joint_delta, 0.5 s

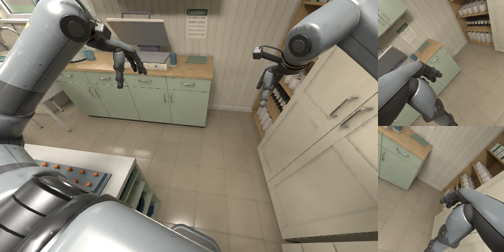R joints 80 53 -44 95 -116 94 -129, 587 -68 339, 0 0 -100, 100 0 0, 96, tips 17 -13 122, 29 106 123, 6 107 125, -18 107 121. L joints 5 82 34 127 85 -96 34, 458 382 380, 0 0 -100, -100 0 0, 96, tips 17 13 122, 29 -106 123, 6 -107 125, -18 -107 121. Torso joints 709. Base. Head 22 46. Camera 126 30 584, 64 26 -72, 37 -93 0

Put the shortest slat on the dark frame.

R499501501501500499500500 L499499502501500499500500 B361494549
